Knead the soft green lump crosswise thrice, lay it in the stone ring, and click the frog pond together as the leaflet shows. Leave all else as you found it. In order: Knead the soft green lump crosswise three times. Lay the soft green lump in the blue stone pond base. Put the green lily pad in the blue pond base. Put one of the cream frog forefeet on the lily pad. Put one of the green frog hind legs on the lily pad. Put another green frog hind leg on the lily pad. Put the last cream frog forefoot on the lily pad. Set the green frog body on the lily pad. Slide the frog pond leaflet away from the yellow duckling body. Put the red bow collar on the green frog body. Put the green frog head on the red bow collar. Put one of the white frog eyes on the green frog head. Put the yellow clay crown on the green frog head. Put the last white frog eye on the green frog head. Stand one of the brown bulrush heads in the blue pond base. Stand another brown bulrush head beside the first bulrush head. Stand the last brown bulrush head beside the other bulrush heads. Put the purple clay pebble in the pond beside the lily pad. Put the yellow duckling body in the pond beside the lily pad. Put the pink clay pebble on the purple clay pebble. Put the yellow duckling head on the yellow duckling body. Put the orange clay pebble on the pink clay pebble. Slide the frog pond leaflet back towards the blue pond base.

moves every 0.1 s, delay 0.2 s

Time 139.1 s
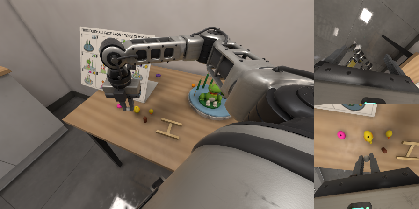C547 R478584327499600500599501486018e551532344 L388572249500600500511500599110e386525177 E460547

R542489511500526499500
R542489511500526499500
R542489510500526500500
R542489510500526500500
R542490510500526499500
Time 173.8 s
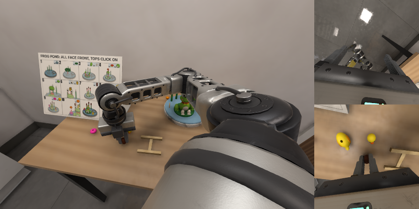C540 R468601316500600501597500524014e532552349 L387573220500600500487500599110e402528150 E447539

hold
R500489500
R501478501
R506469506500503500500
R512466514500508500500
R521472524500514500500
R529481533500518500500
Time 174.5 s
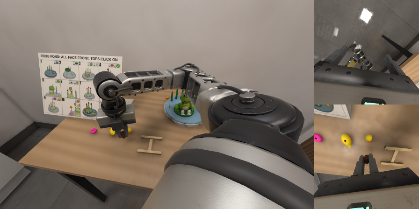C540 R471588319499600501598500518014e535547351 L387573220500600500487500599110e402528150 E447539

R533486538499520500500
R534488538500521499500
R533489538500521499500
R533489538500521500500
R534488538500521500500
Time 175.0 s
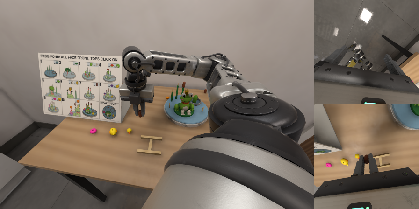C540 R488580339500600500598500481014e559539347 L387573220500600500487500599110e402528150 E447539

R533488538500521499500
R533488538500521499500
R533488539501521500500
R533488538501521500500
R532489537500520499500
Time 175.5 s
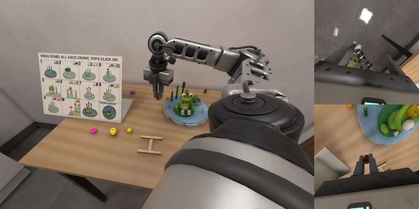C540 R507573360500600500583500444014e575532339 L387573220500600500487500599110e402528150 E447539

R528493532500517499500
R523497526501514500500
R517502519501511500500
R511507512500507500500
R505506506
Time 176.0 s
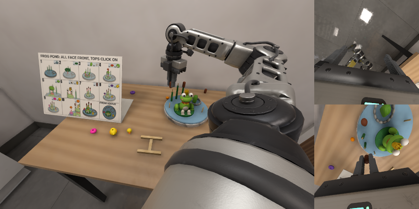C540 R521570375500600500562500421014e579530336 L387573220500600500487500599110e402528150 E447539

hold
hold
hold
R499501500501500499500
R499503500
R499505499
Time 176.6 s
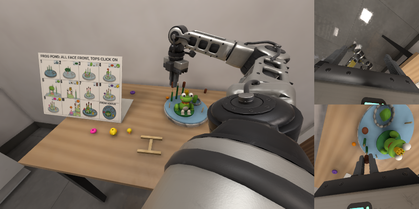C540 R522572377500600500560500420014e579530335 L387573220500600500487500599110e402528150 E447539

R500506499
R500505500
R500505500
R500505500
R500505500
